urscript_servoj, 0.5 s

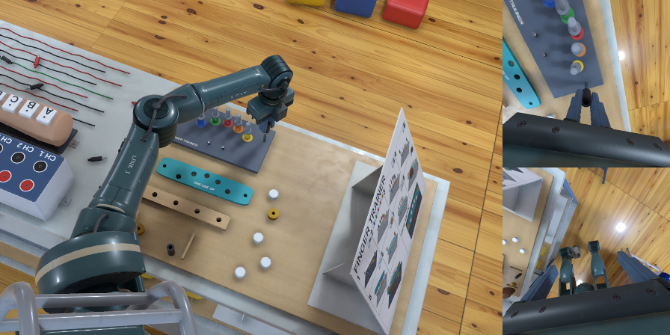R joints 118 37 -87 117 -61 97 -98, 335 -109 328, 0 0 -100, 0 -100 0, 110. L joints 83 62 -91 50 -89 82 -83, 500 579 102, 0 1 -100, 94 34 1, 16. Torso joints 353. Base. Camera 150 -115 1217, 21 45 -87, 95 -31 7
servoj([2.0561, 0.6500, -1.5194, 2.0455, -1.0647, 1.6914, -1.7027]) # right
rq_move(0) # right
servoj([1.4525, 1.0793, -1.5895, 0.8650, -1.5458, 1.4362, -1.4399]) # left
rq_move(219) # left
set_torso([0.353])
set_base([0.000, 0.000, 0.0000])

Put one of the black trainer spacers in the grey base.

servoj([1.3752, 1.0526, -1.5883, 0.8217, -1.5260, 1.3629, -1.4585]) # left
rq_move(254) # left
set_base([0.000, 0.000, 0.0003])
